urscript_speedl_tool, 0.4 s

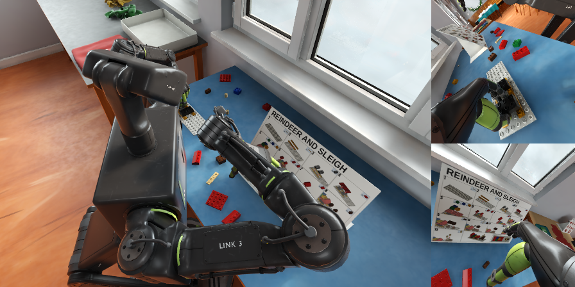R 92 617 423, 0 100 0, 100 0 8, 96, tips 15 -12 123, 21 106 124, 4 106 125, -13 107 122, -28 104 102. L -200 841 1007, -1 100 -2, -56 1 83, 26, tips 14 -25 124, 23 -66 125, 6 -66 125, -10 -43 56, -22 -42 51. Base. Camera 875, -2 75 66, 100 2 0

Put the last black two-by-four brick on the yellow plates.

speedl(in_tool([0.000, 0.000, 0.000, 0.00, 0.00, 0.00]), a=5) # right
rq_move(0) # right
set_thumb([0.000, 0.000, 0.000]) # right
set_index([0.000, 0.000, 0.000]) # right
set_middle([0.000, 0.000, 0.000]) # right
set_ring([0.000, 0.000, 0.000]) # right
set_little([0.000, 0.000, 0.000]) # right
speedl(in_tool([-0.004, -0.003, 0.003, 0.00, 0.00, 0.00]), a=5) # left
rq_move(226) # left
set_thumb([0.000, 0.000, 0.000]) # left
set_index([0.000, 0.000, 0.000]) # left
set_middle([0.000, 0.000, 0.000]) # left
set_ring([0.000, 0.000, 0.000]) # left
set_little([0.000, 0.000, 0.000]) # left
set_base([0.000, 0.000, 0.000])
